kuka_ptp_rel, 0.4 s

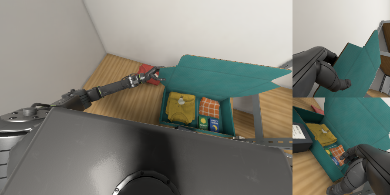R joints 29 126 -121 125 57 43 -3, 107 -433 987, 17 5 -98, 94 30 18, 66, tips 13 0 104, 18 78 106, 3 78 105, -11 78 102, -24 80 90. L joints 31 32 -65 87 9 36 99, 457 -35 1041, -21 -98 -1, -85 19 -50, 27, tips 13 -20 105, 17 -59 105, 3 -59 105, -11 -60 102, -24 -62 92. Torso joints 844. Base. Camera 110 9 1490, 40 7 -91, 18 -98 0

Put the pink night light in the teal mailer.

R: GRIP(65.8)
L: PTP_REL {A1 1.91, A2 -1.32, A3 -0.54, A4 -3.12, A5 -0.08, A6 1.14, A7 1.20}
L: GRIP(32.4)
L: SET_index({index_x 0.0, index_y -1.4, index_z 0.1})
